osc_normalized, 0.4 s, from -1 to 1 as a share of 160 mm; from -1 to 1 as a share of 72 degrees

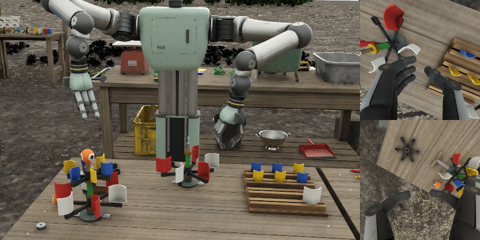R 554 -289 1132, -1 -1 -100, 81 59 -1, 36, tips 0 -27 129, 23 99 133, 0 26 131, -23 102 129. L 490 233 1006, 4 -18 -98, -25 95 -18, 17, tips 0 18 145, 23 -16 147, 0 -17 146, -23 -16 146. Base. Camera 1872 167 1550, -95 -7 -31, -8 100 1

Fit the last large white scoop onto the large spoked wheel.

[0.000, 0.000, 0.000, 0.000, 0.000, 0.000, 0.43, 0.000, 0.000, 0.000, 0.000, 0.000, 0.000, 0.000, 0.000, 0.000, 0.000, 0.000, 0.000, 0.369, 0.584, -0.001, 0.020, 0.004, 0.337, 0.73, 0.000, 0.000, 0.000, 0.000, 0.000, 0.000, 0.000, 0.000, 0.000, 0.000, 0.000, 0.000, 0.000, 0.000, 0.000]
